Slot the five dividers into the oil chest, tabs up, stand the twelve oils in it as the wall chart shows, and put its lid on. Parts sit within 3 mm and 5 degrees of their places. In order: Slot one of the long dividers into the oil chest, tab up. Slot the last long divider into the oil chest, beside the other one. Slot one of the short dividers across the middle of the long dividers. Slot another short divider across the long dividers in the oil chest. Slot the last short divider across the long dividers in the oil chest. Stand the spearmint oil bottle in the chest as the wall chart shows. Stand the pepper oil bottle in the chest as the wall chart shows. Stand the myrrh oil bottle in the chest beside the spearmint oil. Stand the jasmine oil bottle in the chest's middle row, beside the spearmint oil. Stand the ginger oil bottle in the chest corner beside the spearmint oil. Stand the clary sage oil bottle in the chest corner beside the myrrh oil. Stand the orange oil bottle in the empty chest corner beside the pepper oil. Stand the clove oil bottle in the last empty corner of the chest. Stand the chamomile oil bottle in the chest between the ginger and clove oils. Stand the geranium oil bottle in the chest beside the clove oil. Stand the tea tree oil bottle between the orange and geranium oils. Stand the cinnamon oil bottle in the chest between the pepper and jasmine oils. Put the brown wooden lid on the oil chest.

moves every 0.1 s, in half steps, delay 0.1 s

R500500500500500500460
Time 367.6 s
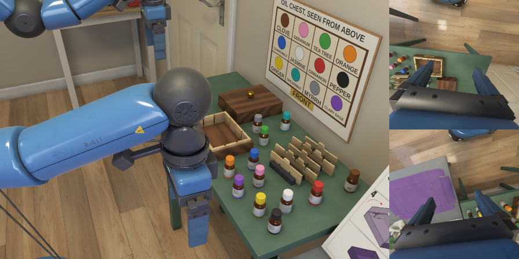C536 R497614347500600500468500595094e419574338 L473598481500600500468500595094e401564455

R499504506500492500460 L490508498
R498512516500480500460 L479522493
R498518524500466500500 L464532487
R498520526500454500500 L448536484
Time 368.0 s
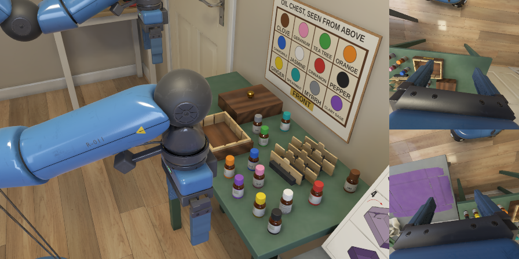C536 R496616349500600500458500591086e419574339 L470602480500600500468500595094e399566454

R497520528500446500460 L437540479
R497520528500444498460 L431542477
R500520527500444498470 L439536479
R500522527500444500500 L456528485
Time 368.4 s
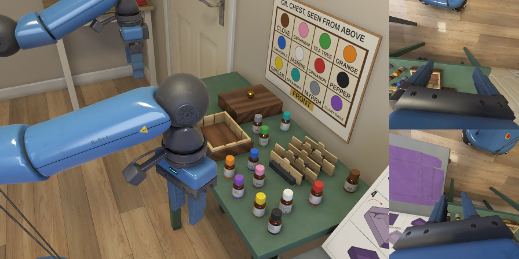C536 R496622356500600500422500562021e418575341 L454612475500600500468500595094e382575448

R500522527500446500500 L477516492
R500522527500446500500 L492506498
R499522529500444500500
R499520529500444500500
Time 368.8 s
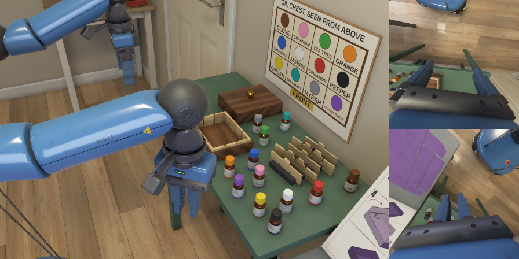C536 R496626361500600500404500529020e419574342 L451614474500600500468500595094e379576447

R498520526500444500500
R497520528502444500500
R498522526502444500500
R500522527500444500500
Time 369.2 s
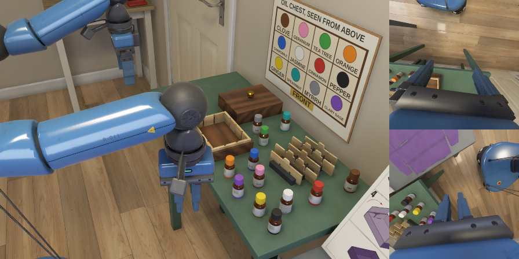C536 R496631368500600500401500486020e419574344 L451614474500600500468500595094e379576447

R500520527500454498500
R498518524500468498500
R498512516500480500500
hold
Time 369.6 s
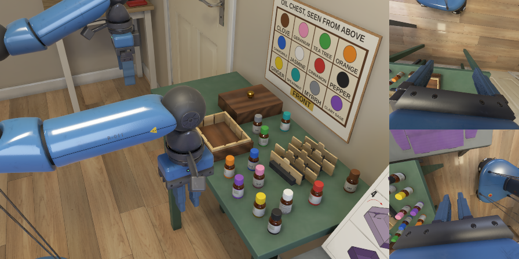C536 R495636373500600500410500456020e420573346 L451614474500600500468500595094e379576447

hold
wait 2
R500500500
B502500500
B505501500
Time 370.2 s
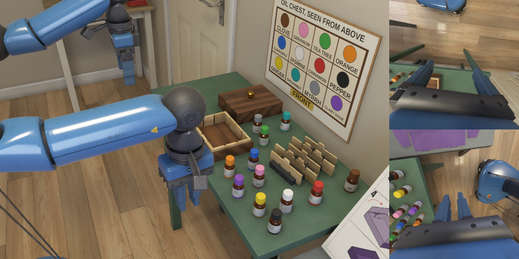C536 R496636373500600500411500454020e420573347 L451614474500600500468500595094e379576447

B507502501
L502502500 B510502501
B513502501
B516503502
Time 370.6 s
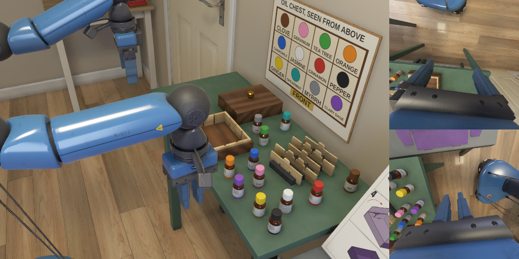C536 R498635375500600500411500454020e423573348 L454614476500600500468500595094e382576449

B519504502
B522504502
B523504502
B525505503
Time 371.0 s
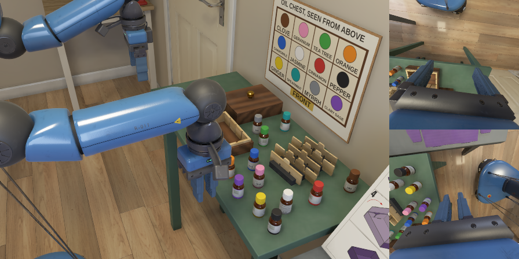C536 R506635380500600500411500454020e431573353 L460614480500600500467500595094e389576453

B528505503
B530506503
B531506503
B532506503
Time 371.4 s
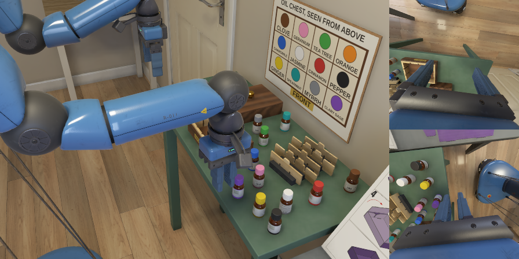C536 R516635388500600500412500453020e442573360 L470614487500600500467500594094e399576459

B534506503
B535507503
B536507503
B536507504
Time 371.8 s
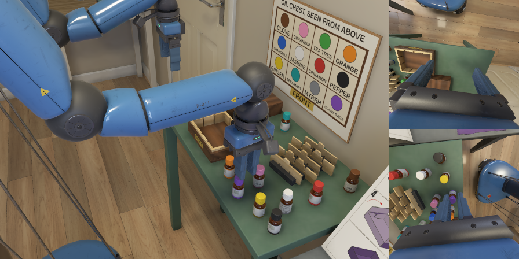C536 R530636397500600500412500452020e455573368 L483614496500600500466500594094e411576467

B536507504
B536507503
B536507503
B536507504
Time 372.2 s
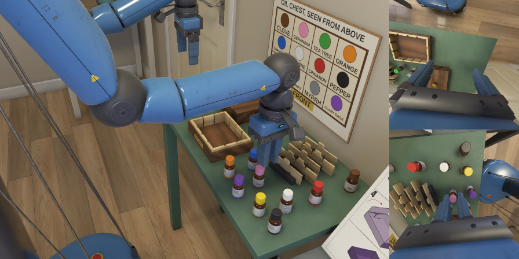C536 R544636407500600500413500451020e469573377 L496614506500600500465500594094e425576476

B535506504
B534506503
B533506503
B532506503
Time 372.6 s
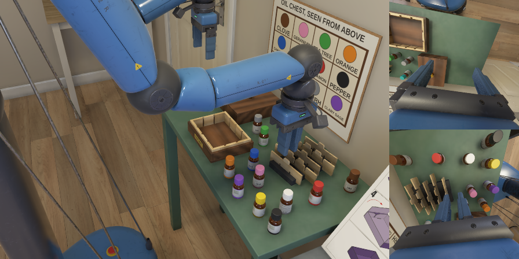C536 R559636418500600500413500450020e487573389 L510614516500600500464500593094e441576487

B530506503
B528506503
B526505502
B524504502
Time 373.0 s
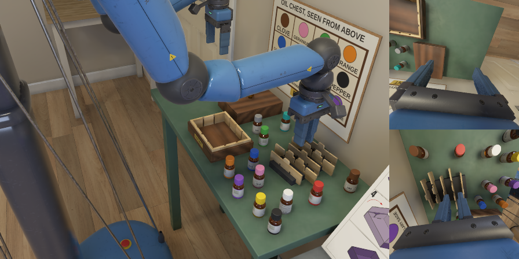C536 R569636426500600500414500449020e495573395 L519614524500600500463500593094e448576492

B522504502
B519504502
B516503502
B514502502
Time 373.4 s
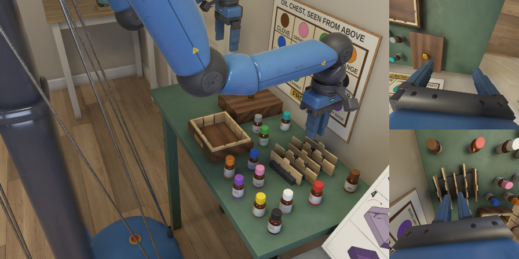C536 R578636432500600500414500449020e504573400 L527614530500600500462500593094e457576498

B511502501
B508502500
B505501500
hold
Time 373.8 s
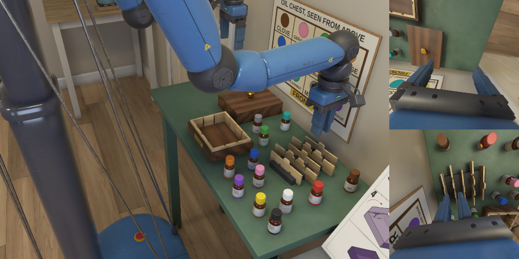C536 R582636435500600500414500449020e508573403 L531614533500600500462500592094e461576501

hold
hold
R496516501
R492532504500502500500
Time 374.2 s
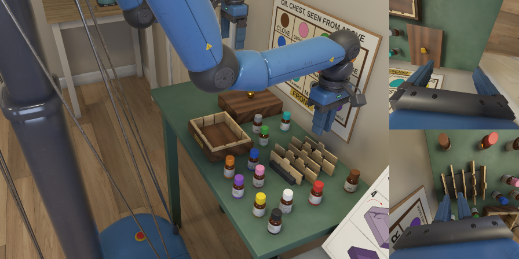C536 R582636435500600500414500449020e509573404 L531614533500600500462500592094e461576501

R492536506
R494530505
R496518501
hold
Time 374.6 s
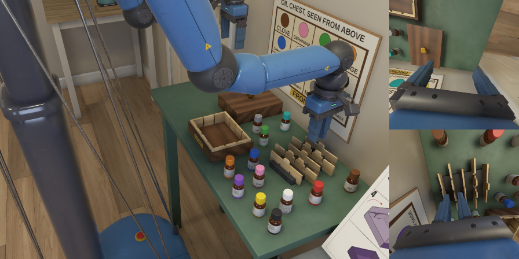C536 R581643436500600500414500449020e508573404 L531614533500600500462500592094e461576501

hold
hold
R499514502500502500500
R501532504
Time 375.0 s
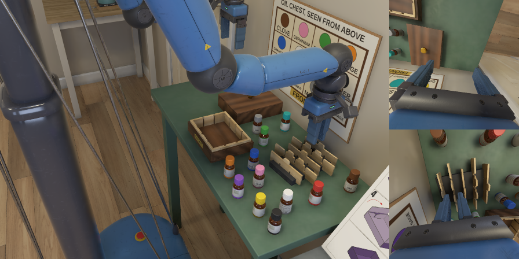C536 R580644436500600500414500449020e508573404 L531614533500600500462500592094e461576501

R501544504
R500546500
R498538499
R500524500501500498480
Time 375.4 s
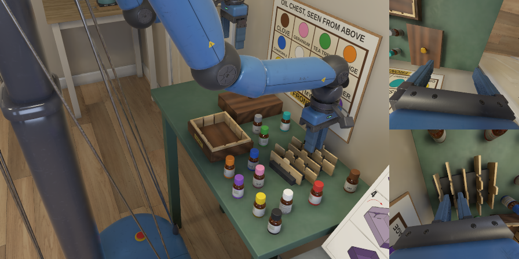C536 R580653437500600500413500450020e510572405 L531614533500600500462500592094e461576501

R500512500
hold
hold
hold
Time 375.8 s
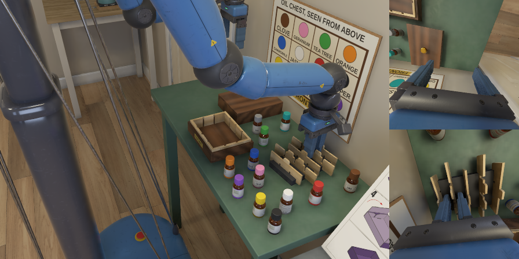C536 R581656437500600500413500450013e511572405 L531614533500600500462500592094e461576501

hold
R498496499
R500484500
R500466500
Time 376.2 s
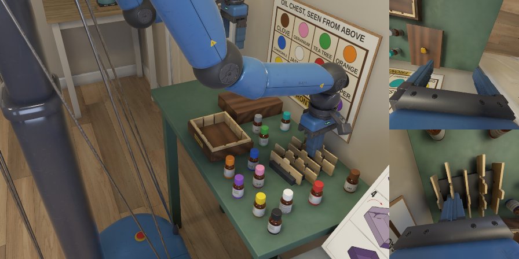C536 R580656437500600500413500450004e511572405 L531614533500600500462500592094e461576501

R496436501
R486414506
R456428520501502503500
R424454535501506503500
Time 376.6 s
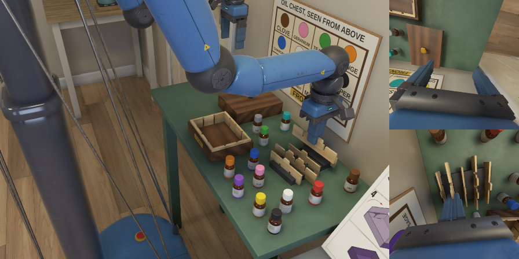C536 R579643437501600500413501450004e507574404 L531614533500600500462500592094e461576501

R399478548503506503500
R385494554503508503500
R383500554503508503500
R383502554505508504500
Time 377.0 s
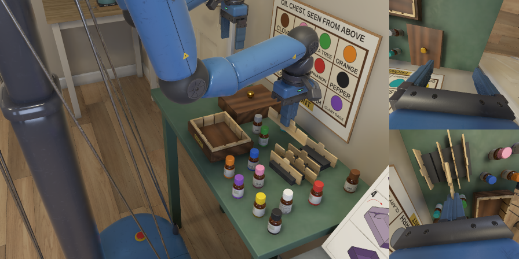C536 R559636447500600502411501455004e493578401 L531614533500600500462500592094e461576501

R380502555505508504500
R385504554505508504500
R399516548503506503500
R419530538501504503500
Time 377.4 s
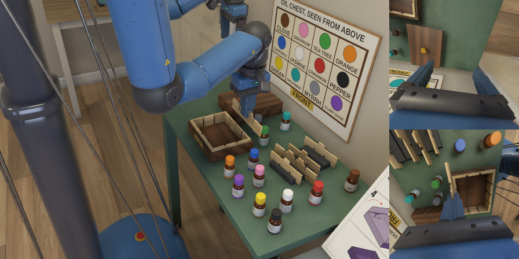C536 R533637459499600505408501460004e481580396 L531614533500600500462500592094e461576501

R454536521502502501500
R483534507
R497520501
hold
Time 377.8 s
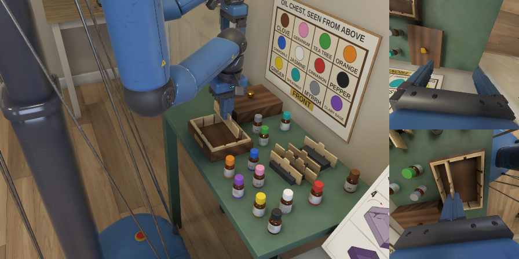C536 R522644464498600506408501462004e479581394 L531614533500600500462500592094e461576501

hold
hold
R499504497
R499508496
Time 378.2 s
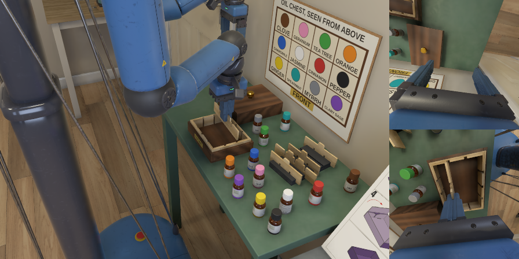C536 R522644464498600506408501462004e479581394 L531614533500600500462500592094e461576501

R499510496
R501510498
R501510498
R501510498
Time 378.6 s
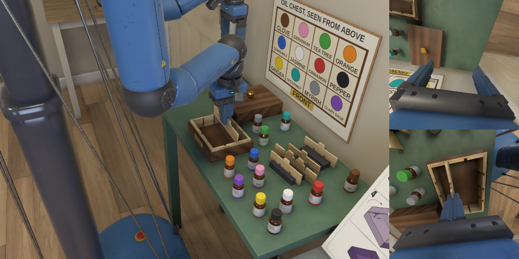C536 R522647463498600506408501462004e479581394 L531614533500600500462500592094e461576501

R501514498496500499500
R500518500492500498500
R500522500490500497500
R500524500
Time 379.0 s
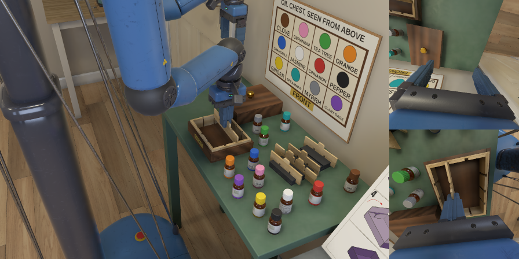C536 R522650463499600502408500462004e479580395 L531614533500600500462500592094e461576501

R500522500496500499500
R500518500
R500512500
R500508500
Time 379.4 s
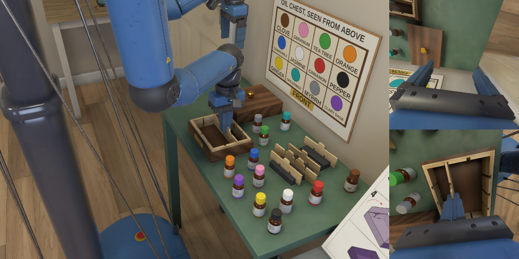C536 R522655463500600500408500461004e480580397 L531614533500600500462500592094e461576501

hold
hold
hold
R500504500502500501511
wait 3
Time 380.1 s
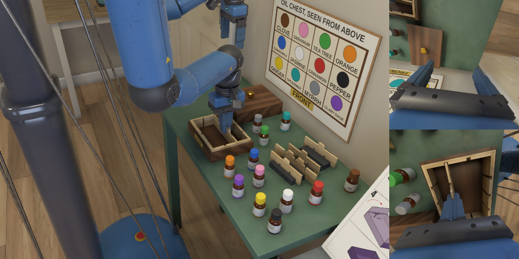C536 R522655463500600500408500461004e481580397 L531614533500600500462500592094e461576501

hold
R500500500
R498488499
R498472499
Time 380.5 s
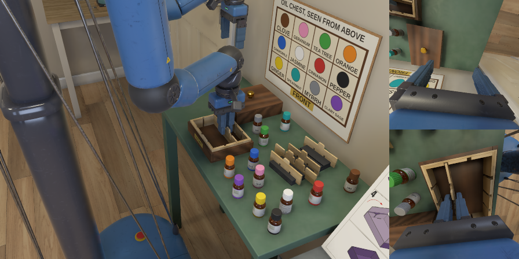C536 R522656463500600500408500461015e480580397 L531614533500600500462500592094e461576501

R504452495500500500506
R514430490
R536436473500496500500
R564464449498494499500
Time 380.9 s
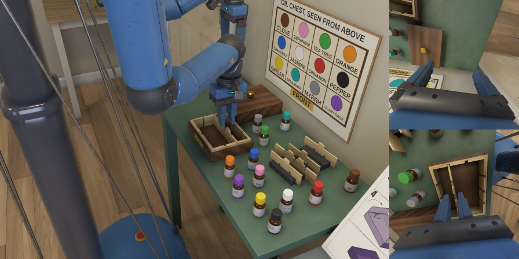C536 R524643462500600501408500461021e480580395 L531614533500600500462500592094e461576501

R586488433498492499500
R594502427500492500500
R597510425500492500500
R597510425499492497500
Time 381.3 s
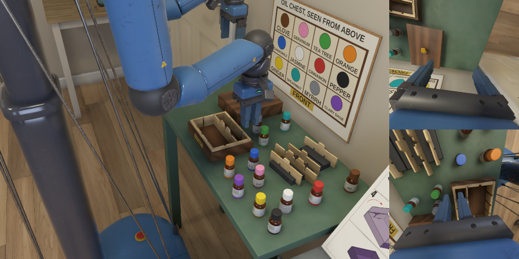C536 R540641449500600501410500456021e481580395 L531614533500600500462500592094e461576501

R592510426499492497500
R583508434498492499500
R566506449498494499500
R544504466
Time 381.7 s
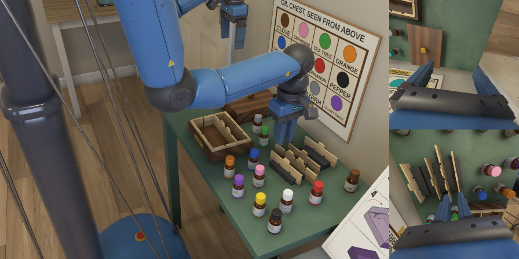C536 R562643432499600501413500451021e492579397 L531614533500600500462500592094e461576501

R525502481
hold
hold
hold
